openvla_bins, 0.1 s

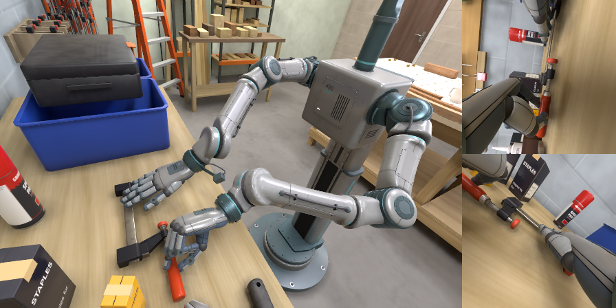R -182 137 597, -28 81 51, -87 1 -50, 26, tips 55 104 75, 27 141 91, 4 149 98, -18 142 92, -40 120 81. L -107 221 432, -30 94 -14, 91 33 25, 0, tips 18 -38 120, 15 -67 123, 7 -34 80, -8 -30 72, -17 -31 64. Camera 470, 9 -78 -61

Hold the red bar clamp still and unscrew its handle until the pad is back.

128 128 128 128 128 128 62 128 128 128 128 128 128 128 128 128 128 128 128 128 128 128 128 128 127 134 137 117 0 128 128 128 128 128 128 128 128 126 128 129 127 128 128 127
